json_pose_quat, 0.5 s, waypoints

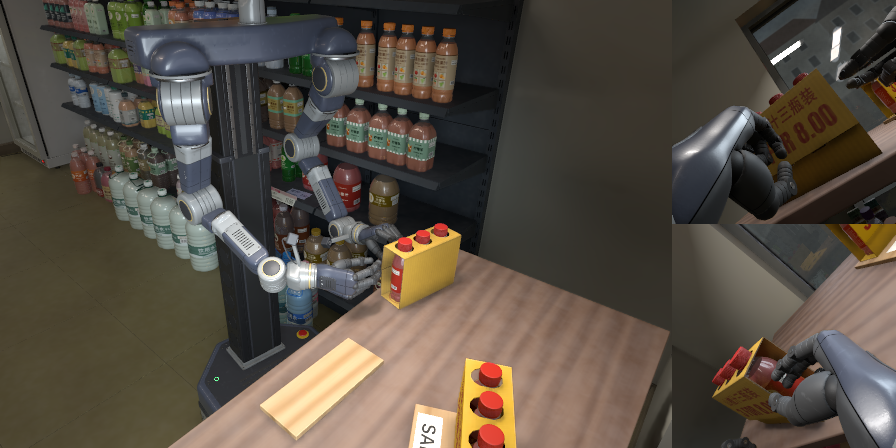R 415 58 106, 5 100 0, 100 -5 -3, 12, tips 15 33 125, 24 61 126, 6 60 125, -10 41 65, -22 40 59. L 369 187 48, 91 1 -41, -41 -1 -91, 0, tips 18 -37 106, 19 -57 108, 6 -43 74, -10 -40 66, -22 -39 60. Base. Camera 1093 -604 735, -68 55 -48, 63 78 1
{"right": {"position": [0.415, 0.058, 0.106], "rotation": [0.497, -0.519, -0.479, -0.503], "gripper": 0.012, "thumb": [0.015, 0.033, 0.125], "index": [0.024, 0.061, 0.126], "middle": [0.006, 0.060, 0.125], "ring": [-0.010, 0.041, 0.065], "little": [-0.022, 0.040, 0.059]}, "left": {"position": [0.369, 0.187, 0.048], "rotation": [0.386, -0.595, 0.590, -0.385], "gripper": 0.000, "thumb": [0.018, -0.037, 0.106], "index": [0.019, -0.057, 0.108], "middle": [0.006, -0.043, 0.074], "ring": [-0.010, -0.040, 0.066], "little": [-0.022, -0.039, 0.060]}, "base": [0.000, 0.000, 0.000]}

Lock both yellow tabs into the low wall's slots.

{"right": {"position": [0.385, 0.038, 0.119], "rotation": [0.530, -0.550, -0.443, -0.469], "gripper": 0.060, "thumb": [0.015, 0.009, 0.125], "index": [0.024, 0.084, 0.126], "middle": [0.006, 0.084, 0.125], "ring": [-0.010, 0.040, 0.066], "little": [-0.021, 0.039, 0.060]}, "left": {"position": [0.348, 0.189, 0.049], "gripper": 0.028, "thumb": [0.016, -0.017, 0.107], "index": [0.016, -0.077, 0.108], "middle": [0.006, -0.043, 0.075], "little": [-0.021, -0.039, 0.060]}}
